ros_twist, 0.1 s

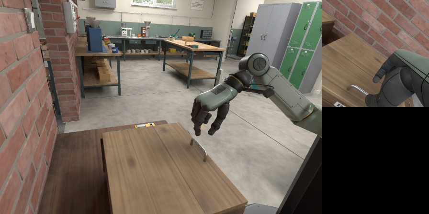R 500 -168 244, 12 -1 -99, 99 0 12, 19, tips 20 29 149, 20 81 150, 8 52 89, -13 48 80. Camera 834 250 568, -34 -83 -43, -94 35 6

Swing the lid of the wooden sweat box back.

twist: {linear: {x: 0.000, y: 0.000, z: 0.000}, angular: {x: 0.00, y: 0.00, z: 0.00}}
gripper: {position: 0.005}
thumb: {thumb_x: 0.010, thumb_y: 0.130, thumb_z: -0.020}
index: {index_x: 0.010, index_y: -0.112, index_z: -0.030}
middle: {middle_x: 0.001, middle_y: -0.001, middle_z: -0.030}
ring: {ring_x: 0.000, ring_y: 0.000, ring_z: -0.029}
